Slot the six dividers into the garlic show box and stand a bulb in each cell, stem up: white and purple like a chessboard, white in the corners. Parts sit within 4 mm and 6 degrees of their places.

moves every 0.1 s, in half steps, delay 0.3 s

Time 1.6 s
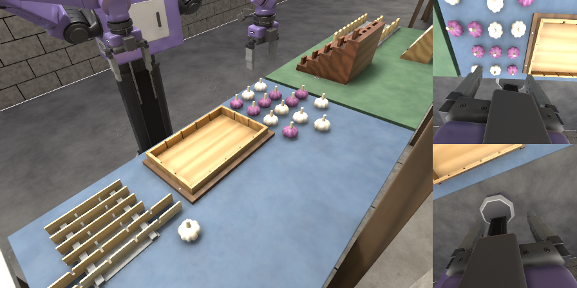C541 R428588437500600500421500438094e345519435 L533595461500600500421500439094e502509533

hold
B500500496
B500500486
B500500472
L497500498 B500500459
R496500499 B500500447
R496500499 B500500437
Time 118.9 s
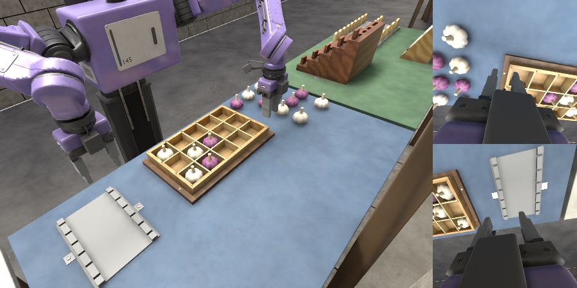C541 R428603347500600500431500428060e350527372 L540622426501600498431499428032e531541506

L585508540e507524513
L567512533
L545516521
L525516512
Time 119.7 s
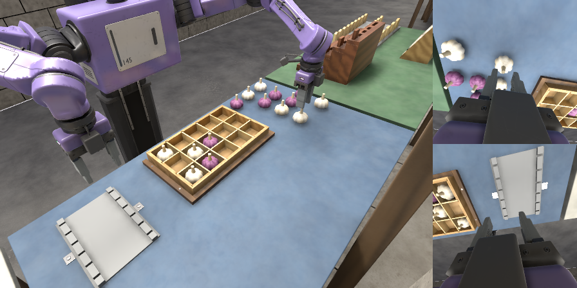C541 R428603347500600500431500428060e350528372 L569625440500600500431500428032e534547512

hold
L500502500
L499508501
L499518501
L499526501
L499532501
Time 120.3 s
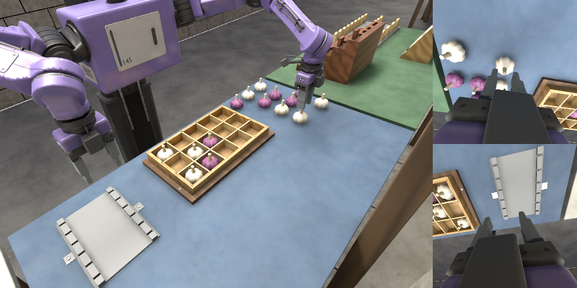C541 R428603347500600500431500428060e350528372 L570626440500600500431500428032e534548512

L499528501
L500520500
L500510500
L500504500
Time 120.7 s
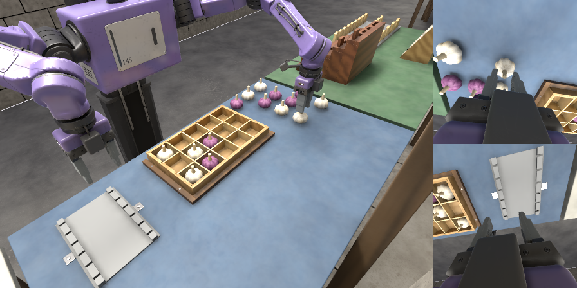C541 R428603347500600500431500428060e350528372 L569630440500600500431500428032e534549512

hold
hold
L500500500500500500475
hold
hold
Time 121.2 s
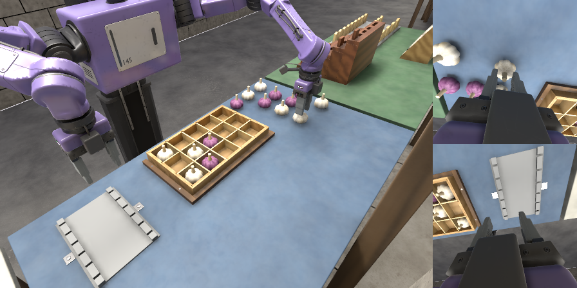C541 R428603347500600500431500428060e350528372 L569632440500600500431500428032e534550511

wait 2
L500500500500500500497
L500492500
L500478500
L493452496
L479426487e496472510
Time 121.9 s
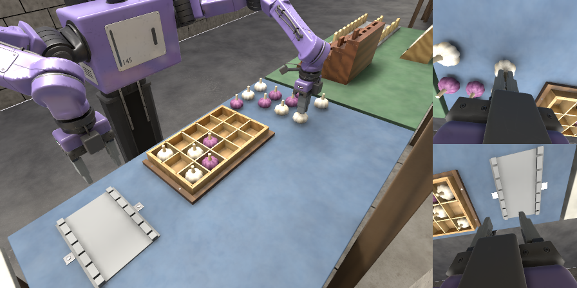C541 R428603347500600500431500428060e350528372 L569632440500600500431500428008e534550511

L454420472
L426436454
L405462441
L394484433e488478459
